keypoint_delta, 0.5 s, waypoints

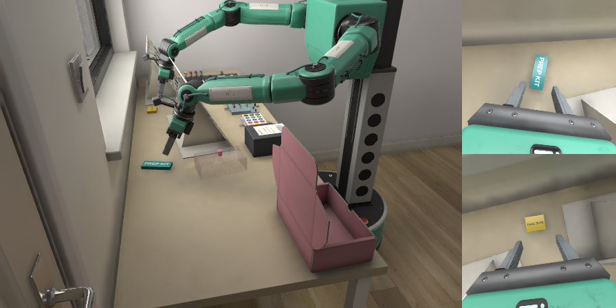R -343 539 1588, -30 95 -4, -15 -1 99, 71. L -222 546 1057, -45 89 3, 7 0 100, 55. Base. Camera 625, -1 48 88, 100 3 0

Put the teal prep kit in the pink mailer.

R466566487495500502503500503 L458561501504500504498500505
